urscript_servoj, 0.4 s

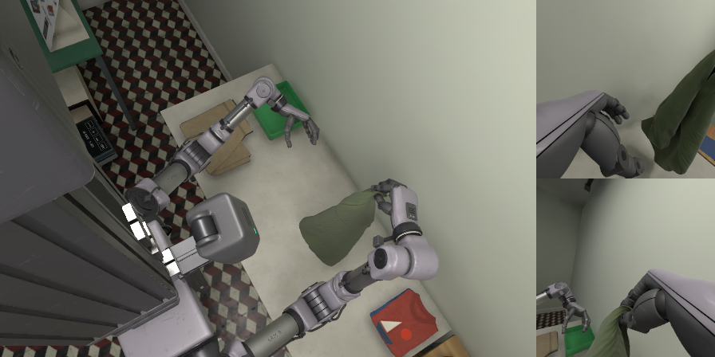R joints 64 -4 98 57 -99 10, 600 -37 672, 1 66 -75, 67 55 49, 0, tips 12 41 124, 21 50 126, 5 52 126, -11 47 121, -28 48 109. L joints 42 28 76 85 -90 8, 607 273 400, -27 -78 -57, -93 36 -5, 68, tips 15 -6 124, 24 -88 126, 5 -88 125, -14 -88 121, -36 -87 110. Torso joints 598. Base. Camera 130 -190 1641, 23 30 -93, 87 -49 6
servoj([1.1103, -0.0687, 1.7045, 0.9908, -1.7336, 0.1770]) # right
rq_move(255) # right
set_thumb([0.012, 0.041, 0.124]) # right
set_index([0.021, 0.050, 0.126]) # right
set_middle([0.005, 0.052, 0.126]) # right
set_ring([-0.011, 0.047, 0.121]) # right
set_little([-0.028, 0.048, 0.109]) # right
servoj([0.7297, 0.4958, 1.3281, 1.4845, -1.5758, 0.1339]) # left
rq_move(76) # left
set_thumb([0.015, -0.006, 0.124]) # left
set_index([0.024, -0.088, 0.126]) # left
set_middle([0.005, -0.088, 0.125]) # left
set_ring([-0.014, -0.088, 0.121]) # left
set_little([-0.036, -0.087, 0.110]) # left
set_torso([0.598])
set_base([0.000, 0.000, 0.0000])

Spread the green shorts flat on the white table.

servoj([1.1433, -0.0309, 1.6211, 1.1497, -1.7326, 0.0213]) # right
rq_move(254) # right
set_thumb([0.023, 0.088, 0.094]) # right
set_index([0.019, 0.022, 0.110]) # right
set_middle([0.005, 0.036, 0.117]) # right
set_ring([-0.011, 0.047, 0.122]) # right
set_little([-0.029, 0.049, 0.109]) # right
servoj([0.7304, 0.4954, 1.3269, 1.4844, -1.5757, 0.1332]) # left
set_index([0.024, -0.088, 0.125]) # left
set_middle([0.005, -0.089, 0.126]) # left
set_little([-0.037, -0.088, 0.110]) # left
